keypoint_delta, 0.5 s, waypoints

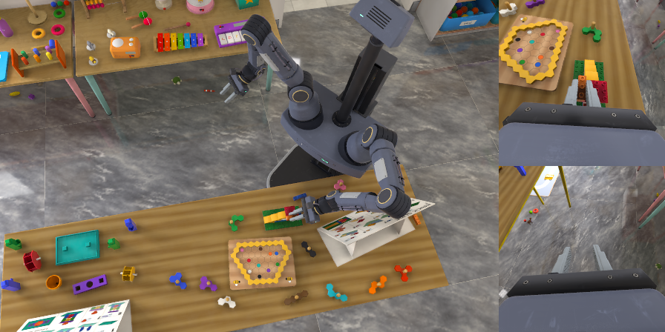R -76 1634 1094, -66 68 -32, -44 0 90, 42. L 236 1727 525, -74 67 -11, -15 0 99, 14. Base. Camera 2579, 2 91 41, 100 -2 0

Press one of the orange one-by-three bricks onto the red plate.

R500500500499500499499500499 L499500499498499513502500489 B500500500
